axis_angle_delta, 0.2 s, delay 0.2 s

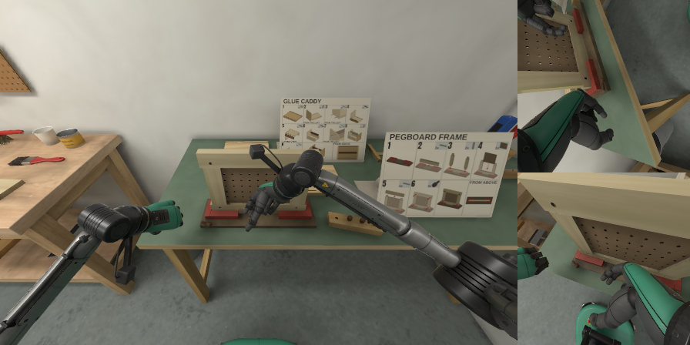R 388 26 146, -42 53 -74, 88 5 -47, 67, tips 15 6 124, 24 88 126, 7 88 126, -10 40 66, -21 39 60. L 406 277 81, 39 45 -80, -47 85 24, 13, tips 15 -27 124, 15 -67 126, 6 -44 74, -10 -40 66, -21 -39 60. Base. Head 0 39. Camera 102 0 558, 75 0 -66, 0 -100 0

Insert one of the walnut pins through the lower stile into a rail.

right position: 0.0 0.0 0.0; gripper: 6.7; thumb: 0.0 0.0 0.0; index: 0.0 0.0 0.0; middle: 0.0 0.1 0.0; ring: 0.0 0.0 0.0; little: 0.0 0.0 0.0
left position: 0.1 -1.4 -0.4; rotation: -0.11 -0.33 0.94 17.7; gripper: 1.3; thumb: 0.0 0.0 0.0; index: 0.0 0.0 0.0; middle: 0.0 0.0 0.0; ring: 0.0 -0.1 0.0; little: 0.0 0.0 0.0
base: 0.0 0.0 0.0
head: 0.1 0.0
